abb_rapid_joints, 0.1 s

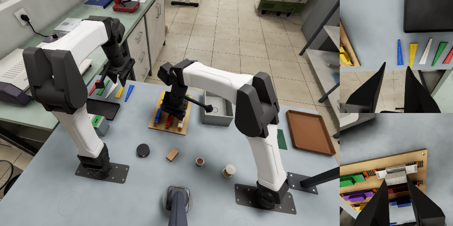R joints 52 37 70 66 85 -35, 332 26 53, 1 15 -99, -100 6 0, 37. L joints 0 10 86 70 90 -16, 391 315 148, 22 1 -97, 27 96 7, 40. Camera -87 12 636, 59 10 -80, 16 -99 0
T_ROB_R: MoveAbsJ [51.6,36.9,70.2,66.0,85.0,-34.8], vmax, fine, tool0;
T_ROB_R: g_MoveTo 37.1;
T_ROB_L: MoveAbsJ [-0.2,10.3,86.5,70.2,90.3,-16.2], vmax, fine, tool0;
T_ROB_L: g_MoveTo 40.0;

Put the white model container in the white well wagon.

T_ROB_R: MoveAbsJ [51.6,38.9,70.1,66.0,85.0,-34.8], vmax, fine, tool0;
T_ROB_R: g_MoveTo 33.4;
